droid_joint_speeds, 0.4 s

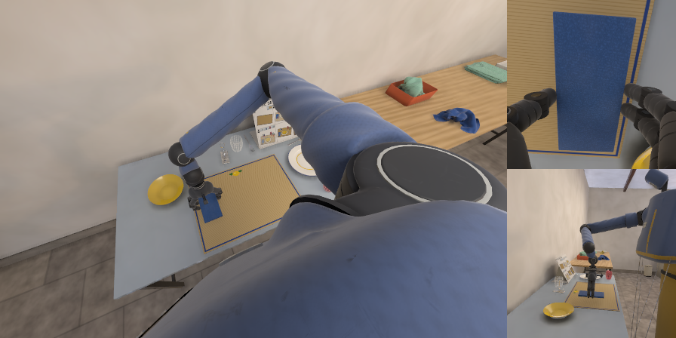R joints 77 27 -111 116 -71 -22 98, 550 -62 88, 1 0 -100, 21 98 0, 90, tips 0 -59 176, 15 53 178, -15 53 178. Torso joints 868. Base. Head -36 55. Camera 116 -47 912, 46 -33 -82, -58 -81 0

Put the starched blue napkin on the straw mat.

[-0.14, -0.13, -0.08, 0.11, 0.00, -0.22, 0.25, 0.51, 0.000, 0.006, 0.002, 0.000, 0.000, 0.000, 0.000, 0.000, 0.000, -0.002, 0.000, 0.000, 0.000, 0.00, 0.00]
